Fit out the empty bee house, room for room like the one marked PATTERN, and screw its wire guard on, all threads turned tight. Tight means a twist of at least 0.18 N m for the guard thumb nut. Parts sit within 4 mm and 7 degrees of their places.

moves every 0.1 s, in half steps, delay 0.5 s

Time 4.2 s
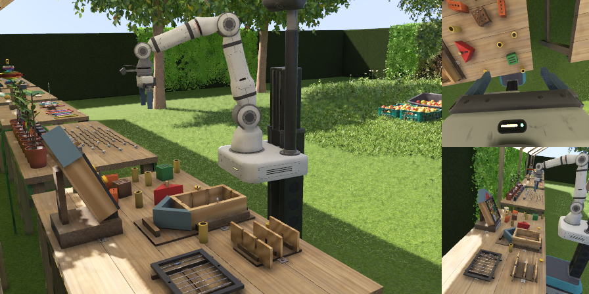C514 R419564684499600500460500591110e508482702

hold
B496500500
B486500500
B474500500
B464500500
B457500500
B455500501
B458500501
B465500501
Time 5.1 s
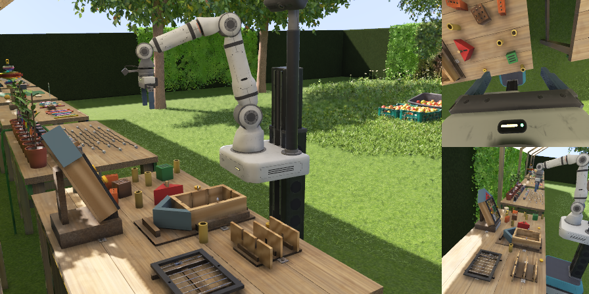C514 R424564687500600500460500591110e513482704

B475500501
B487500501
hold
hold
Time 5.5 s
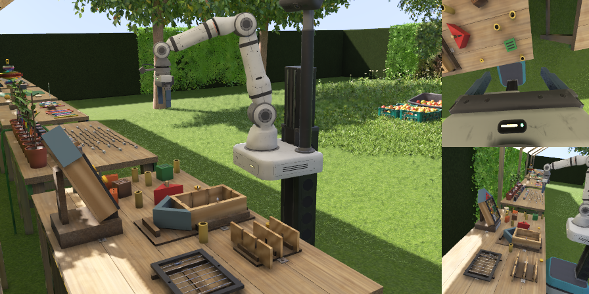C514 R442564694499600499460500591110e530482711

hold
hold
B501500503
B506500511
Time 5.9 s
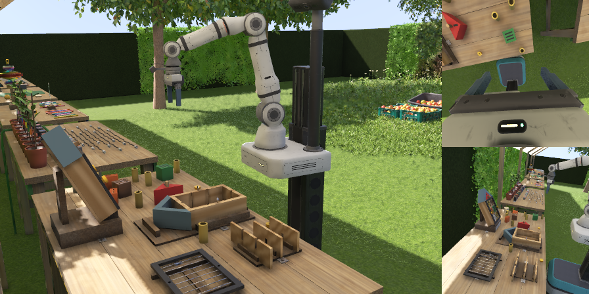C514 R448564697499600499460500591110e536482714

B513500526
R498502496 B520501544
B527501562
R500500498 B532502577
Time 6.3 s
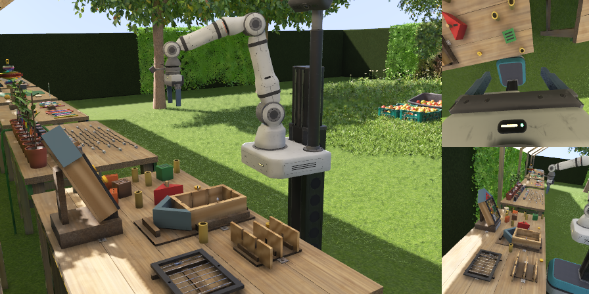C514 R448564697499600499460500591110e536482714

B536503589
R500500498 B538504600
B540506604
R500500496 B539508603
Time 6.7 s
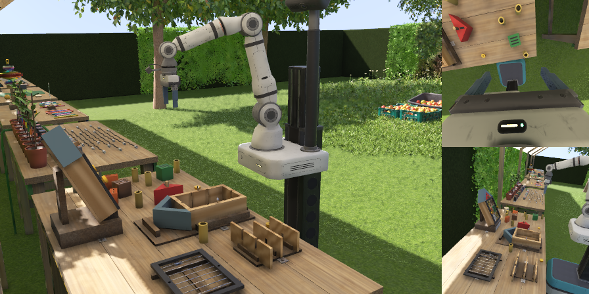C514 R443564684499600499453500588110e530482708

B536508598
B533511586
B530514562
B521513547
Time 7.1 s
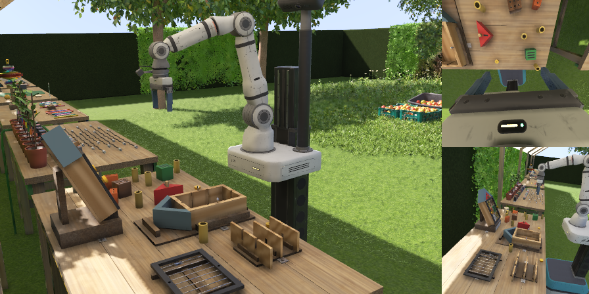C514 R440564652499600499436500577110e520482693

R499498510 B514515527
R499498506 B509519502
hold
hold
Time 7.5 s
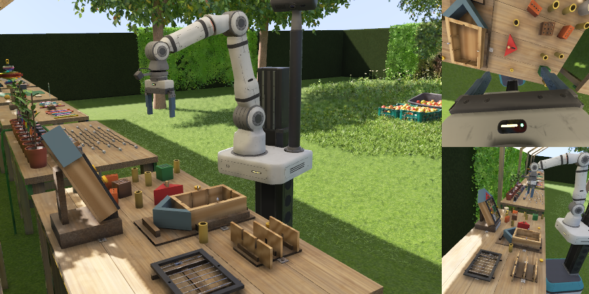C514 R445565617500600500419500559110e513482677

hold
hold
hold
hold
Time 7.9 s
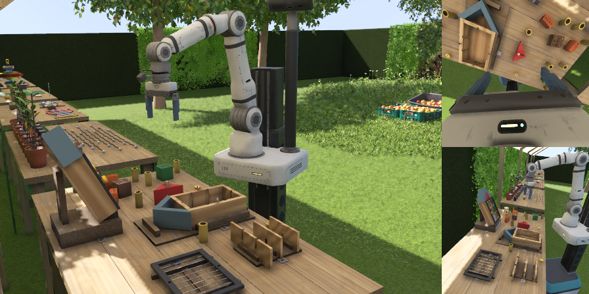C514 R447564610500600499416500554110e511482673

R500500502
hold
hold
hold
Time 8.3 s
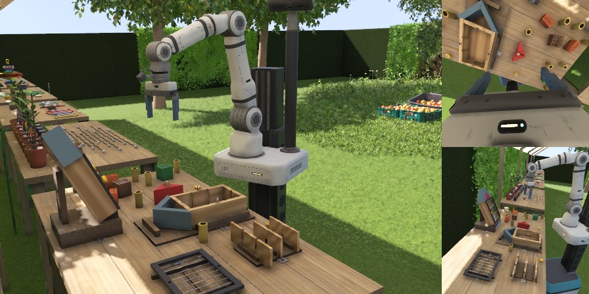C514 R447564611500600499416500554110e511482674

R509506487500498500500 B500500500
R521514470500494500460
R535522453500490500460
R540530439500486500460
R552540423500480500460
R562544414500476500460
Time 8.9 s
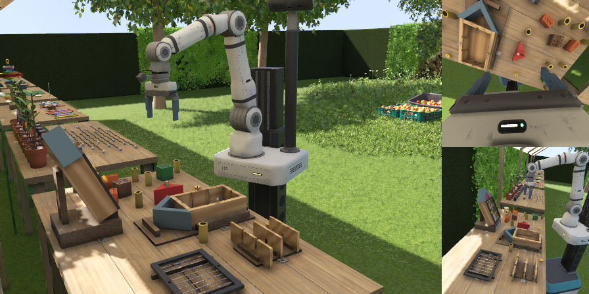C514 R448565610500600499416500554110e511482674

R567546404500472500460
R566548402500468498460
R567548404498466498460
R567548404498466500500
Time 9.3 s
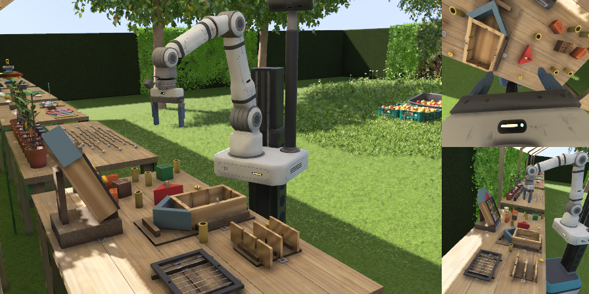C514 R456571597500600500411500545089e510483667

R568548402498466500500
R568548402500464500500
R565548404500464500500
R565548404498464500500
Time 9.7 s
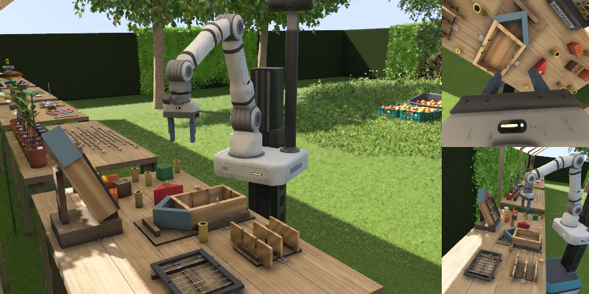C514 R471581577500600500403500524053e509487653

R566548402498466498500
R566548402498466498500
R566548402498466500500
R565548404500468500500
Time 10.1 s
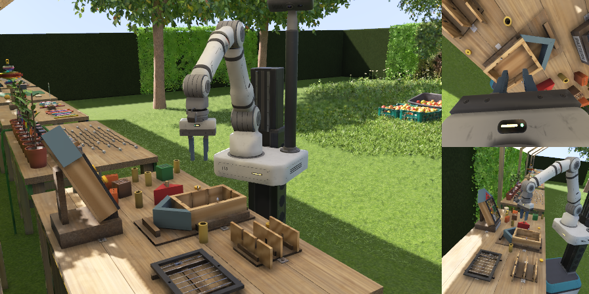C514 R485592556500600501400500498031e510495637

R563546410500472500500
R558544415498476500500
R551538425498480500500
R544534436498484500500
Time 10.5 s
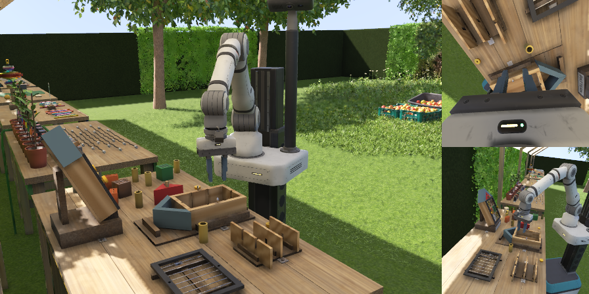C514 R500602535500600500404500473031e514507619

R533534449498488500500
R524532462500492500500
R512530479
R505526490498498500500
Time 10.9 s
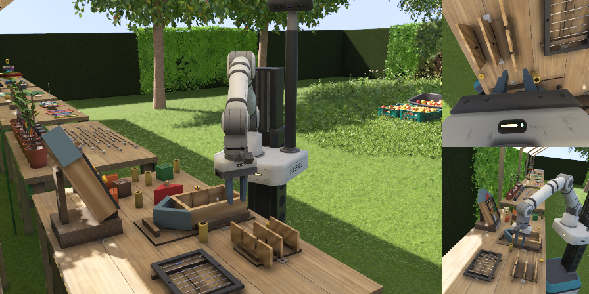C514 R514612515500600500411500454031e519524605

R502514498
hold
hold
hold
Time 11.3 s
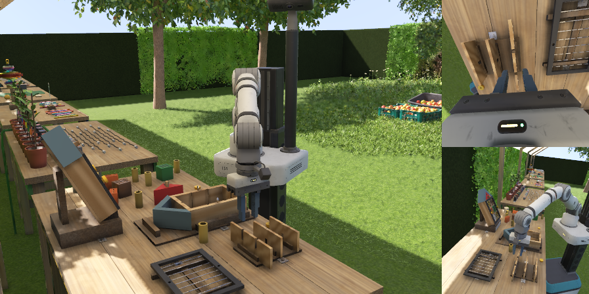C514 R518619509500600501413500450031e522535598

hold
hold
hold
hold
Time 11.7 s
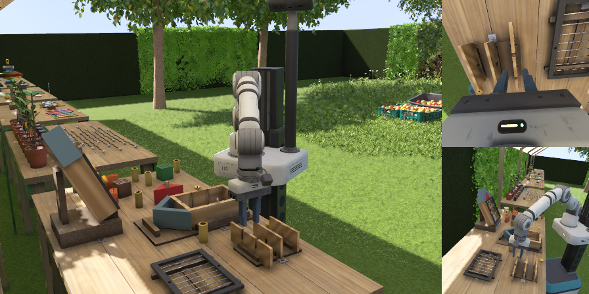C514 R519620508500600500414500449031e522536598

hold
R500522502
R502544504500498498500
R502556502
R502554500
R502546502
R500536502
R500520500
R500510500
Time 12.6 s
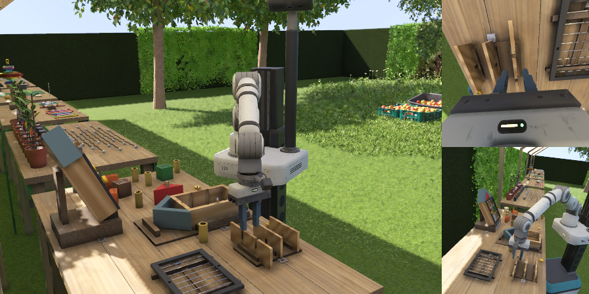C514 R519627509500600500414500449031e522538596

R500504500
hold
R500500500500500500469
hold
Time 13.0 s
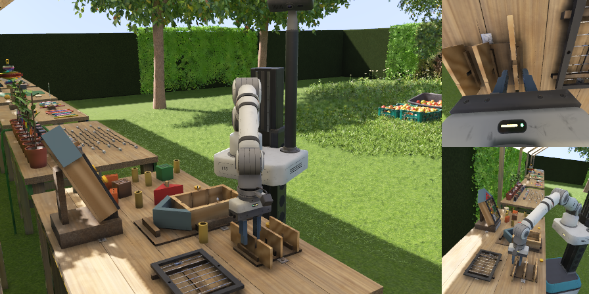C514 R519636509501600500414500449031e522542595

hold
hold
hold
hold
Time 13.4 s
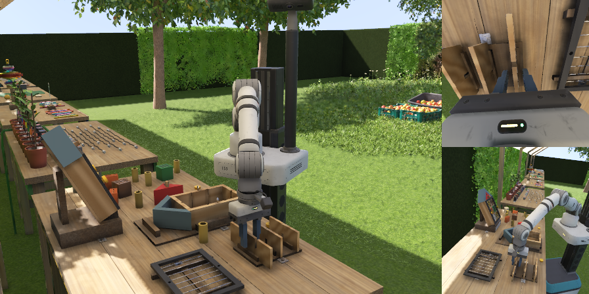C514 R519637509501600500414500449031e522542595

hold
hold
hold
hold
